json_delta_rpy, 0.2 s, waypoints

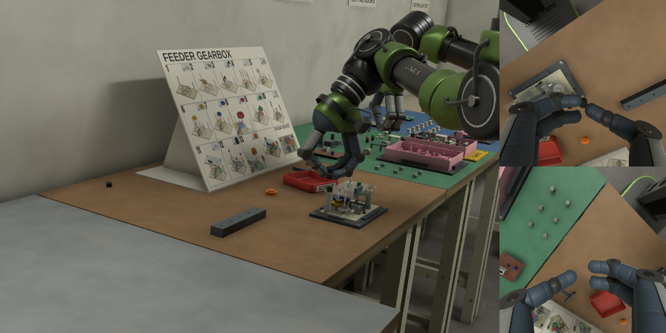R 403 -288 118, 0 -1 -100, -71 71 0, 15, tips 0 -16 130, 12 15 131, -12 15 130. L 370 76 83, 3 2 -100, 57 82 3, 4, tips 0 12 129, 12 -10 131, -12 -8 130. Base. Camera -87 1169 391, 48 -84 -25, -86 -51 9

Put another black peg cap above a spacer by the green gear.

{"right": {"position": {"x": 0.1, "y": 0.1, "z": 0.0}, "rotation": {"roll": -0.4, "pitch": -0.5, "yaw": 0.6}, "thumb": {"thumb_x": 0.0, "thumb_y": -0.2, "thumb_z": 0.5}, "index": {"index_x": 0.0, "index_y": -1.3, "index_z": 0.3}, "middle": {"middle_x": 0.0, "middle_y": -0.1, "middle_z": -0.1}}, "left": {"position": {"x": -36.8, "y": -98.6, "z": -12.6}, "rotation": {"roll": -0.5, "pitch": 0.0, "yaw": -8.3}, "grip": 0.01, "thumb": {"thumb_x": 0.0, "thumb_y": -0.8, "thumb_z": -0.1}, "index": {"index_x": 0.0, "index_y": 2.3, "index_z": -1.0}, "middle": {"middle_x": 0.0, "middle_y": -0.5, "middle_z": -0.1}}, "base": {"forward": -0.5, "left": 0.3, "turn_left": 0.0}}
